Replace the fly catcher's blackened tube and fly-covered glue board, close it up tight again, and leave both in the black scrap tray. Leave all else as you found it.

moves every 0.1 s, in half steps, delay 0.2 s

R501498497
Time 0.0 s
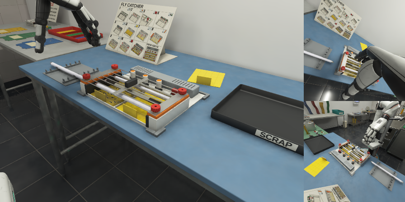C531 R434545414500600501580500560136t521485675i530648677m506649678r482650673l460647646e403481287

hold
Ri501500500m501500500r500485502l500497502
Ri503500500m502500500r501441491l502469509
Ri503500500m503500500r502417458l509424494
Rr503432425l510415454
Rr502471436l506448436
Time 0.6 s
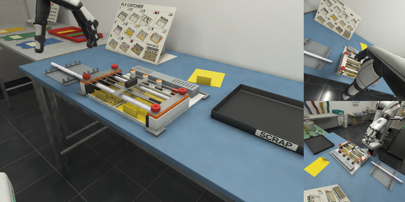C531 R434544414500600501580500560136t521485675i532648677m507649678r483605669l462624654e403481287

Rr501495468l501487452
Rl500501483
Rr501500497l501500495
R502500499l501500497
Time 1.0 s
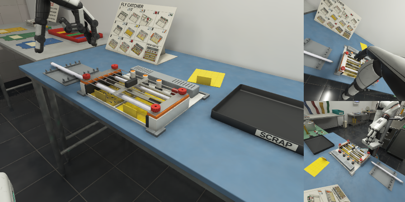C531 R434544414500600501580500560136t521484675i533648677m509649678r485557596l469554590e403481287

Re500492500
R501500497l501501498e500482500
Rl501501498e500474500
Re500470500
Re501464502
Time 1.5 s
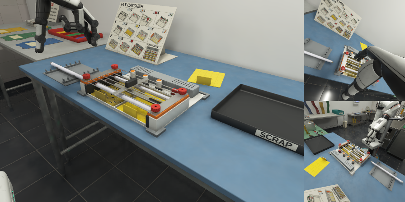C531 R434544414500600501580500560136t521484675i533648677m509649678r486557594l470554587e403479287

Rl500500499e501462502
Re499462503
Re499462503
Re499464503
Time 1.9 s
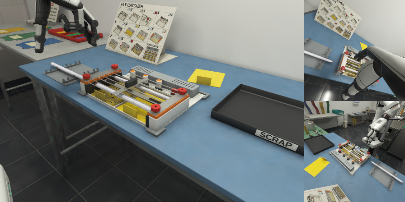C531 R434545414500600501580500560136t521484675i533648677m509649678r486557594l470555585e403471287

Re499470503
R501498497e501476502
R501496497e500484500
hold
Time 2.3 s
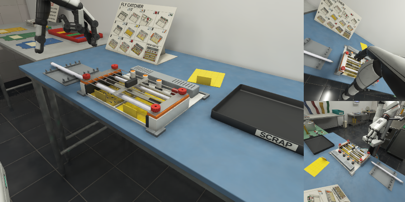C531 R434545414500600501580500560136t521484675i533648677m509649678r486557594l470555585e403464288

hold
hold
hold
B502501503
B511507515
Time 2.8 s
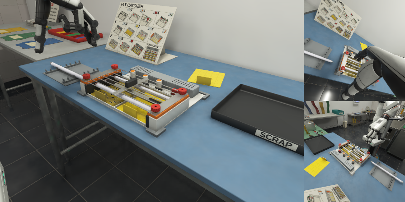C531 R434545414500600501580500560136t521484675i533648677m509649678r486557594l470555585e403462288

B524517532
B535525546
B541529554
B540529555
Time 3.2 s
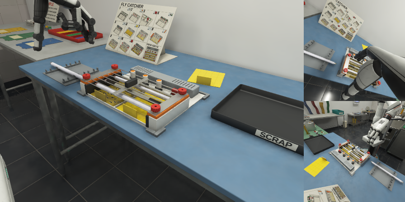C531 R429544421500600502577499564136t521484675i533648677m509649678r486557594l470555585e405462294

B534524547
B524517533
B510507515
R501496493
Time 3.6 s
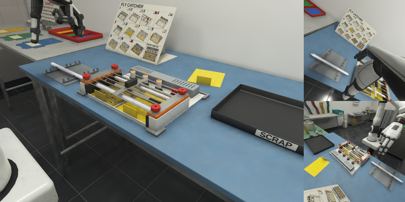C531 R413545446500600500566500575136t521484675i533648677m509649678r486557594l470555585e409462316

hold
hold
hold
hold
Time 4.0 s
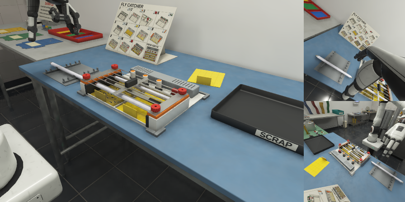C531 R410544449500600501564500577136t521484675i533648677m509649678r486557594l470555584e409462319

hold
R506502494500514500500t500503501i501494501m500497500
R513504491500530500500t500508501i501489501m500492500
R519510485500552500500t500512501i500486500m500488500
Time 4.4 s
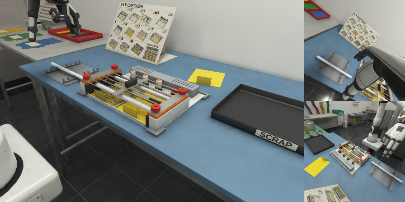C531 R410545449500600501564500577136t521484675i533648677m509649678r486557594l470555584e409462320

R526514481500572500500t500512500i500489500m500488500
R530518479499582498500t500511500i500488500m500488500
R531518478498586496500t500512500i500487500m500488500
R529518477497584499500t500513500i500488500m500488500
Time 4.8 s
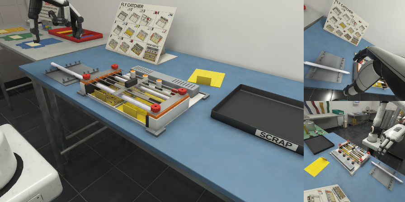C531 R414547446499600501588500548116t522497677i534632678m509637678r486557594l470555584e408462326

R530520476497584499500t500512500i500488500m500488500
R533520477497586499500t500511500i500488500m500488500
R533520477497586499500t500510500i500488500m500488500
R531518478496586500500t500510500i500488500m500488500
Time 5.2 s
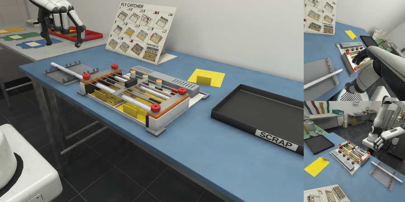C531 R420551442500600502599501485085t522512677i534617678m509621678r486557594l470555584e405463341

R530518476496586500500t500510500i500495500m500488500
R530520476497584499500t500510500i500495500m500490500
R532520475498586501500t500509500i500496500m500495500
R532518475498584501500t500502499m500498499
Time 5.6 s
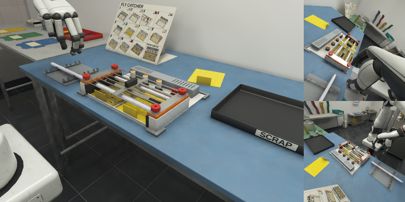C531 R427555437500600501569500428058t522525677i534602678m509605678r486557594l470555584e406468356

R533518477498586501500t501517496i499489498m500490497r499500497l500501497
R532520475498586501500t500502500i500499500m500499500r499500500l500501500
R530524476501582502500t500510499i499496499m500496499r500500499l500500499
R529528477501578502500t499493502i501506501m500504502r500500502l500500502
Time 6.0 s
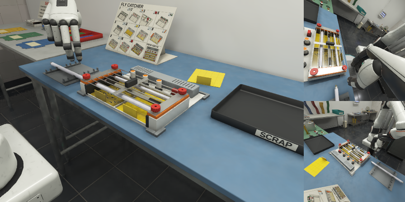C531 R434559432501600500511500401040t522535675i533596678m509597677r486557593l470555584e413472365

R525532479501568502500
R516530484501544502500m500503501
R507522492501518502500i500501500
R503512496503506501500
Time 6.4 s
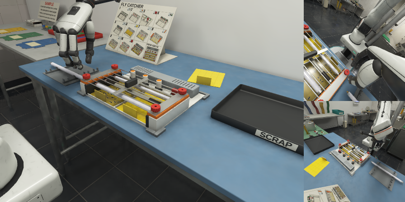C531 R440566428500600499454500411040t521536676i534598678m509598678r486557594l469556584e421473366

hold
hold
R498498496500498500500
hold
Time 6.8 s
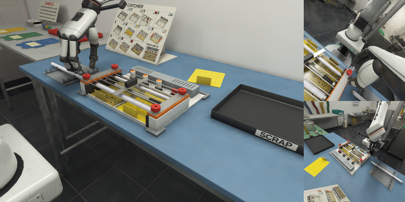C531 R441569427500600500446500416043t521534677i534599678m509599678r486557594l469556585e423473365

R501498497
hold
hold
hold
hold
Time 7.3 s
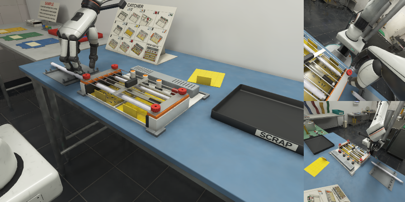C531 R441569427500600500447500415043t521534677i534599678m509599678r486557594l469556585e422473365

hold
R500498496
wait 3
R502508495
R504518491
R506522490
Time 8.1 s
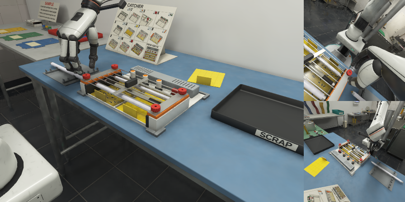C531 R441569427500600500447500415043t521534677i534599678m509599678r486557594l469556585e422473365

R505518493
R503510494
hold
R501498497
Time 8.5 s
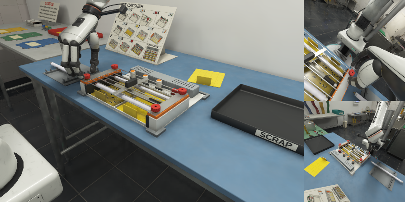C531 R441573426500600500447500415043t521534677i534599678m509599678r486557594l469556585e423474366

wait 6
R499500498
R499502498
R501504497
R501504497
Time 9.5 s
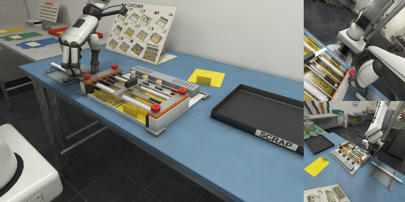C531 R442574426500600500447500415043t521534677i534599678m509599678r486557594l469556585e423474366

R501504497502500499500
R499504498
R499502498
R501502497
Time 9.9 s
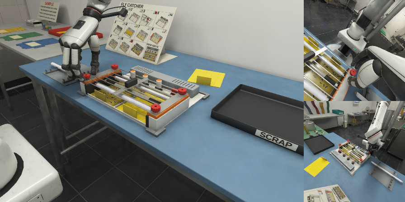C531 R442575426500600500447500415043t521534677i534599678m509599678r486557594l469556585e423474366

R501504497
R501498497
hold
hold
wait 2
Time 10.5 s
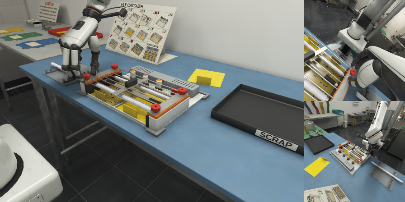C531 R442576426500600500447501415043t521534676i534599678m509599678r486557594l469556585e423474366

hold
R501496497t500503500i500498500m500497500
R502496499t500508500i500492500m500492500
Rt500512500i500489500m500488500
R499498498t500511500i500488500m500489500
Rt500502500i500499500m500499500r500500499l501500499
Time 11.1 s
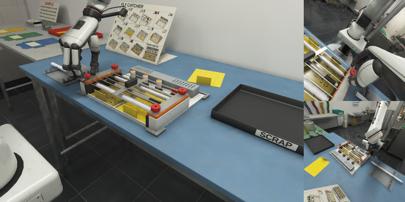C531 R442575426500600500447500415033t521539677i534594678m509593678r486557594l469556585e423474366

Rt501505498i499499499m500499498r500500497l501500497
Rt501510496i499498498m500496497r500500496l501501496
Rt501511497r500500496l501501496
Rt501508498r500500496l501501496
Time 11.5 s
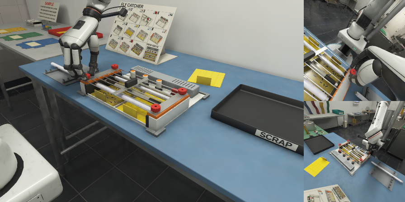C531 R442575426500600500447500415022t522545676i533587677m509588677r486557592l470556583e423474366

Rt501509498r500500496l501501497
R500496496500498500500t501511497i499497499m500495498r500501496l500501497
R501496497500484500500r500501496l500501497
R499496498500464500500t501512496i500496499m499494498r500501496l500501497
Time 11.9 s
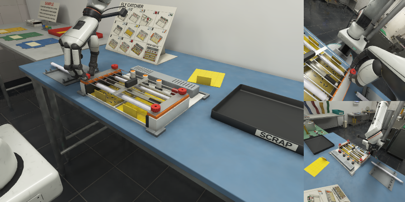C531 R442575426500600500447500415020t522546676i533586677m509587677r486557587l470557578e423474366

R498498496500438500500t500512497r500501496l500501497
R498498496500416500500t499510498i500497500m500495499l500501497
R498496496500404500500t499512497i499497500r499502498
R498496496499402498500r499502498
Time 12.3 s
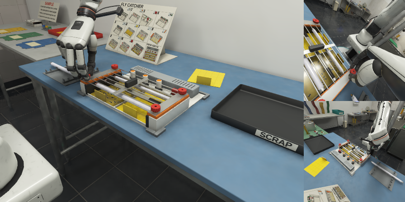C531 R442575426500600501479501402018t523546676i533585676m508586677r486558582l469559574e420474366

R500498496499404498500t498514496i499496499m500494498
R500498496499402498500
R500498496499402498500
R502498495499404498500
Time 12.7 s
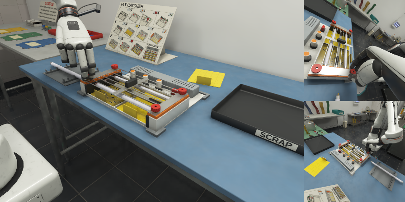C531 R441575426499600501551501414018t523546676i533584677m509586677r486560580l469560572e412469360

R501498493499402498500
R501498493502404499500
R501498493502402499500
R502500492500406500500
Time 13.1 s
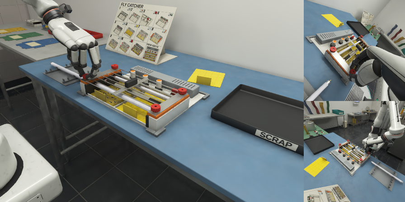C531 R441575426500600499596500471018t523546676i533584677m509585677r486560580l469560572e408464343

R502500492500406500500
R502500492503412501500
R502500492503422501500t496514496r500501499
R503500494503436501500
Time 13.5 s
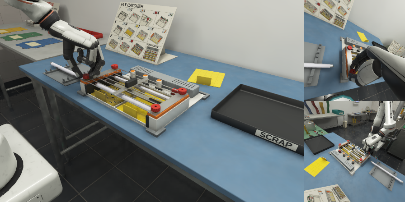C531 R441575426500600499591501541018t524546676i533585677m509585677r486560580l469560572e408462320

R503500494503448501500
R503502494501456502500
R504502495501466502500t495513496
R504502495501472502500
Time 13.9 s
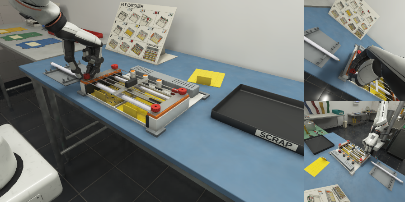C531 R440575426500600499563500578017t524547676i533586677m509586677r486561579l469560572e405463308

R504502495501474502500
R504502495501476502500
R504502495501478502500
R504502495501478502500
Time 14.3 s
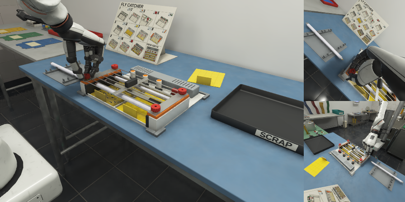C531 R441575426500600499544501590017t523547676i533586677m509586677r486561579l469560572e403464307

R504502495501478502500
R505502497500478500500
R505502497500478500500t496511496
R504502498501476502500
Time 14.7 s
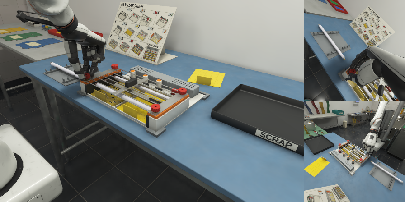C531 R441575426500600500528500596017t522548676i533586677m509586677r486561579l469560572e402464307

R504502498499474503500
R505502497499472503500
R504500498501468502500
R504500498501462502500
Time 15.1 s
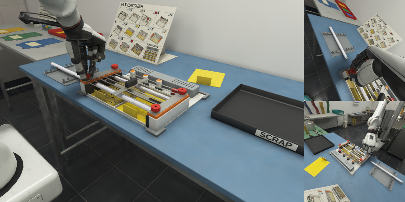C531 R441575426500600500509500600018t521547676i533586677m509587677r486561579l469560572e402463310

R504500498501456502500
R504500498499452503500
R504500500498444501500
R504500500498436501500
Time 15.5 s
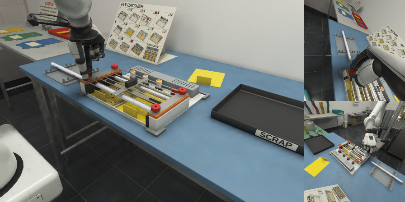C531 R441575425501600501478500598018t520547676i533586677m509587678r486561579l469560572e404462316

R504500500499428503500
R504500500499424503500
R504500500499422503500
R503500501497422504500
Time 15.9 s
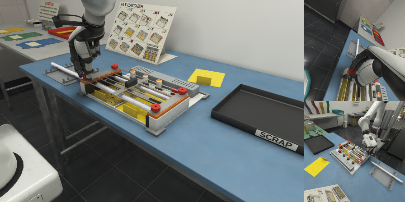C531 R441575425501600501433500574018t520547676i533585677m509587678r486561579l469560572e412462328

R503500501496440502500t499512497m500493497
R503500501496462502500
R503500501498482501500
hold
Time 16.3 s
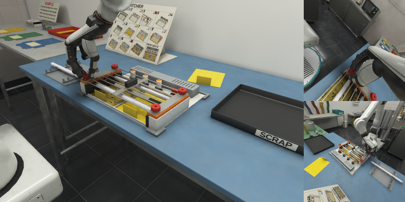C531 R442575425501600501406500533018t520547676i533585677m509587678r486561579l469560572e421465342

hold
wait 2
Rt500506499i500497500m500496499
R500500500500498500500t501500500i500499500m500499500
Rt500499500i500501500m500501500
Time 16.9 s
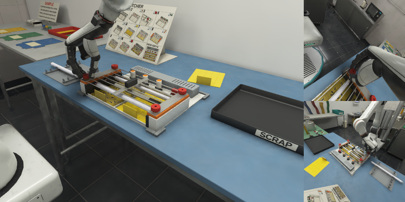C531 R442575426500600500404500529018t520547676i533585677m509587677r486561579l469560572e423465345

R502500499500504500500t499499500i500502500m500502500
R501500497500520500500t499499500i500503500m500503500
R499498498500538500500t499498500i499503500m500503500
R498494496500564500500t500494500i499507500m500506500r500500504l501497503
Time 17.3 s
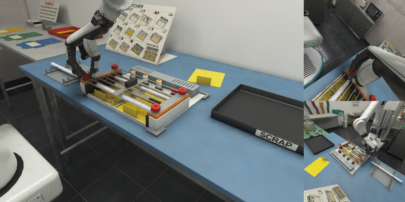C531 R442575426500600500405500531022t521545676i534587678m509589678r486561579l469560572e423465345

R498492496501586497500i500506500r500498505l500498504
R498492496501592497500t501496500m500503500r500497510l501497508
R498492496504586498500t501498500l500499505
R498494496504578498500r500500505l501500503
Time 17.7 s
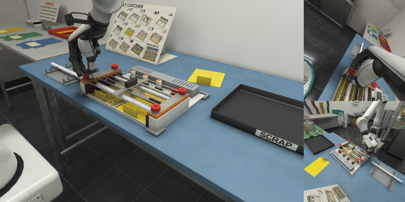C531 R441574426500600498433501574034t520540676i533594678m509595678r486559584l469557576e416463334

R499496498503568496500r500500503l501500502
R499498498503558496500r500500503l501500502
R499498498503552496500l500500502
R499498498501544497500r500500502l500500503
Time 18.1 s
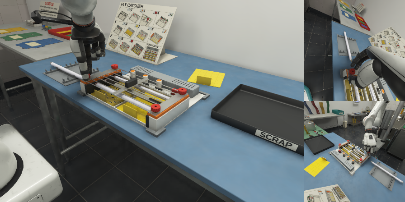C531 R441574425499600499483501599035t521539676i533595678m509595678r486558591l470556581e405462318

R500498500501538497500
R500498500501532497500
R499498498501530497500
R499498498501528497500
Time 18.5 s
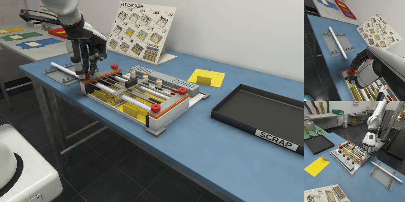C531 R441574425499600499515501599035t521539676i533595678m509595678r486558594l469556584e401463310

R500498500501526497500
R502498499500526500500
R502500499500526500500
R500500500499526498500
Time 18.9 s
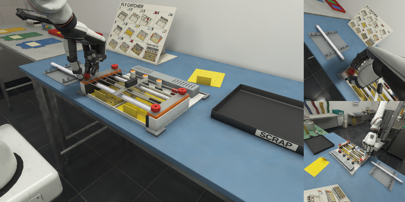C531 R441573425500600500536500593035t521539676i533595678m509595678r486558594l469556585e401464306

R500500500499528498500
R502500499499534498500
R500500500499540498500
R500498500499550498500
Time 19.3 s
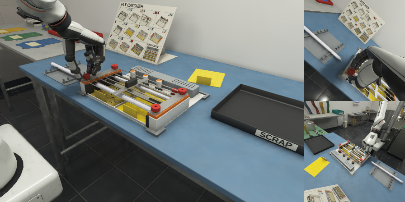C531 R441574425499600500555500584035t521539676i533595678m509595678r486558594l469556585e403464305

R501498502499558498500
R501498502499576498500
R500500500499590498500
R501500502499596498500
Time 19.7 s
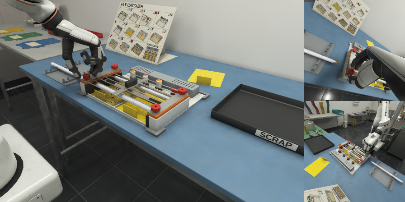C531 R441573425499600500584500555035t521539676i533595678m509595678r486558594l469556585e406463310

R501500502497598499500
R500502500496600500500
R499502498496602502500
R499504498496600502500
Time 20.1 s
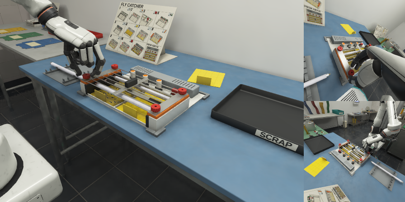C531 R441573426500600502599500485035t521539676i534595678m509595678r486558594l469556585e408462330

R499502498496600502500
R499502498496598502500
R500502500499600503500
R500504500499600503500
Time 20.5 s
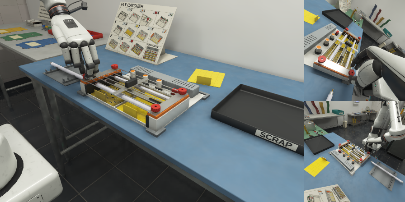C531 R441573426501600501561500420035t521539676i534595678m509595678r486558594l469556585e410466352

R501506497499598503500
R499506498500596504500
R499504498502588504500
R499502498502568504500
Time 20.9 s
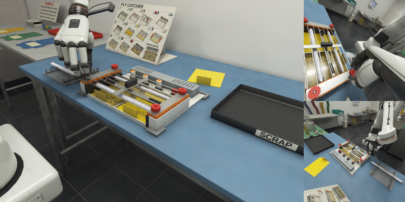C531 R442574426502600499490500401035t521539676i534595678m509595678r486558594l469556585e417472365

R499500498502542504500
R498500496502522504500
hold
hold
